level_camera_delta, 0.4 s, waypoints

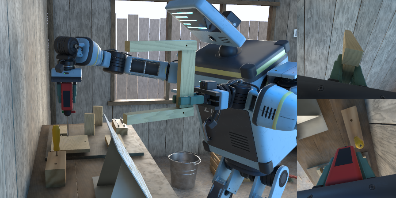R -308 303 1375, -1 100 0, -99 -1 -14, 42. L 87 198 927, -84 -2 -54, 54 0 -84, 15. Base. Camera 1405, 0 21 98, 100 -2 0

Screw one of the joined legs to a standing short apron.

R501499500500500500488 L500499500500500500485 B500500492
